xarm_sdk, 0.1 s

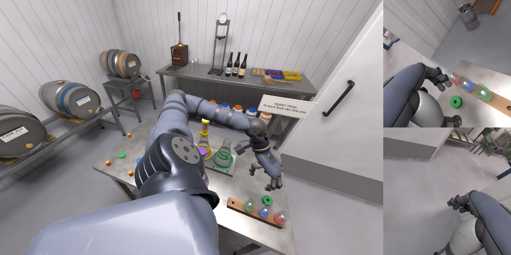R 499 -239 341, 0 0 -100, 100 0 0, 96, tips 15 -12 123, 21 106 124, 4 106 125, -13 107 122, -28 104 102. L 402 247 203, 0 0 -100, -37 93 0, 53, tips 15 -13 124, 24 -81 126, 6 -81 125, -10 -40 66, -21 -39 59. Head 75 41. Camera 73 82 694, 20 73 -66, 96 -27 0
right.set_servo_cartesian([499.0, -239.3, 341.2, 180.0, 0.1, 90.0])
right.set_gripper_position(850)
right.move_thumb(15.0, -12.0, 123.1)
right.move_index(21.1, 105.6, 124.2)
right.move_middle(4.0, 106.3, 125.3)
right.move_ring(-12.5, 106.7, 121.6)
right.move_little(-28.1, 104.4, 102.2)
left.set_servo_cartesian([401.7, 246.7, 203.5, 179.8, 0.2, -158.0])
left.set_gripper_position(469)
left.move_thumb(14.8, -12.9, 124.3)
left.move_index(24.0, -80.7, 125.6)
left.move_middle(6.3, -81.1, 125.3)
left.move_ring(-9.7, -40.0, 66.0)
left.move_little(-21.4, -39.4, 59.4)
head.move(74.5, 41.0)

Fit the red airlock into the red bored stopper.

right.set_servo_cartesian([498.9, -239.3, 341.5, 180.0, 0.0, 90.0])
left.set_servo_cartesian([425.8, 202.7, 180.8, 179.7, 0.1, -165.8])
left.move_thumb(14.9, -12.6, 124.3)
left.move_index(24.0, -80.9, 125.6)
left.move_middle(6.3, -81.2, 125.3)
left.move_ring(-9.8, -39.9, 66.0)
left.move_little(-20.8, -39.4, 58.7)
head.move(74.4, 41.0)
